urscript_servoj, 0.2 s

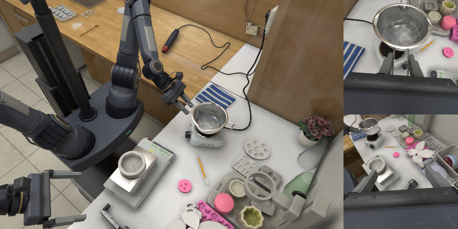R joints 7 -4 -22 95 37 79 85, 409 -299 332, 45 69 -57, 84 -55 0, 110. L joints -60 -12 -44 142 84 -38 93, 399 236 176, 74 12 -66, 16 -99 0, 34. Torso joints 399. Camera 744 -323 965, -38 49 -79, 79 61 0
servoj([0.1182, -0.0726, -0.3865, 1.6619, 0.6444, 1.3761, 1.4762]) # right
rq_move(0) # right
servoj([-1.0438, -0.2031, -0.7593, 2.4810, 1.4667, -0.6667, 1.6177]) # left
rq_move(176) # left
set_torso([0.399])

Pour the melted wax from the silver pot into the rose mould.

servoj([0.1181, -0.0730, -0.3864, 1.6624, 0.6438, 1.3749, 1.4762]) # right
servoj([-1.0726, -0.2216, -0.7134, 2.3909, 1.6405, -0.6243, 1.3709]) # left
rq_move(255) # left
